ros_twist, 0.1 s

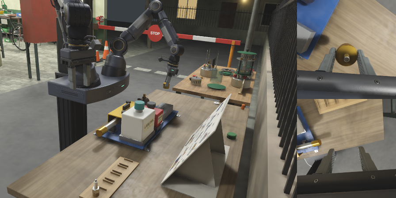R 351 -539 336, 0 0 -100, -17 -99 0, 48. L 387 260 149, -18 -9 -98, -45 89 0, 43. Base. Camera 877 -1170 592, -37 86 -35, 91 41 7

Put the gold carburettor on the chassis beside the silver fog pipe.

right_twist: {linear: {x: 0.000, y: 0.000, z: 0.000}, angular: {x: 0.00, y: 0.00, z: 0.00}}
right_gripper: {position: 0.048}
left_twist: {linear: {x: -0.111, y: -0.241, z: 0.086}, angular: {x: -0.02, y: 0.02, z: -0.26}}
left_gripper: {position: 0.035}
cmd_vel: {linear: {x: 0.000, y: 0.000}, angular: {z: 0.00}}
